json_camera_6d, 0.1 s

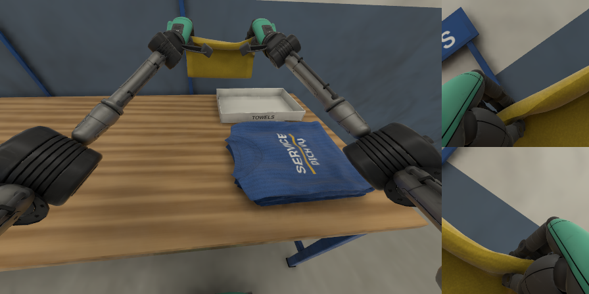R 106 -393 559, -21 -19 96, -9 -97 -21, 2, tips 15 36 125, 22 53 127, 1 51 126, -12 42 119, -28 49 109. L -106 -379 541, 6 -19 98, -8 98 20, 4, tips 16 -44 121, 16 -64 126, 3 -62 125, -13 -57 122, -28 -57 109. Base. Head -6 28. Camera 375, 3 -72 -69
{"right": {"position": [0.106, -0.393, 0.559], "rotation": [-0.974, 0.128, -0.186, -0.087, -0.973, -0.214], "gripper": 0.002, "thumb": [0.015, 0.036, 0.125], "index": [0.022, 0.053, 0.127], "middle": [0.001, 0.051, 0.126], "ring": [-0.012, 0.042, 0.119], "little": [-0.028, 0.049, 0.109]}, "left": {"position": [-0.106, -0.379, 0.541], "rotation": [0.995, 0.087, -0.039, -0.078, 0.977, 0.199], "gripper": 0.004, "thumb": [0.016, -0.044, 0.121], "index": [0.016, -0.064, 0.126], "middle": [0.003, -0.062, 0.125], "ring": [-0.013, -0.057, 0.122], "little": [-0.028, -0.057, 0.109]}, "base": [0.000, 0.000, 0.000], "head": [-0.104, 0.488]}

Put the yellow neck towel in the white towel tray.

{"right": {"position": [0.105, -0.393, 0.559], "rotation": [-0.974, 0.129, -0.184, -0.088, -0.973, -0.215], "gripper": 0.000, "thumb": [0.021, 0.080, 0.100], "index": [0.018, 0.024, 0.112], "middle": [0.005, 0.038, 0.118], "ring": [-0.012, 0.041, 0.119], "little": [-0.027, 0.049, 0.109]}, "left": {"position": [-0.107, -0.379, 0.541], "rotation": [0.996, 0.085, -0.039, -0.075, 0.977, 0.200], "gripper": 0.000, "thumb": [0.020, -0.074, 0.103], "index": [0.019, -0.038, 0.115], "middle": [0.004, -0.050, 0.120], "ring": [-0.013, -0.055, 0.121], "little": [-0.028, -0.057, 0.109]}, "base": [0.009, -0.041, 0.000], "head": [-0.102, 0.490]}
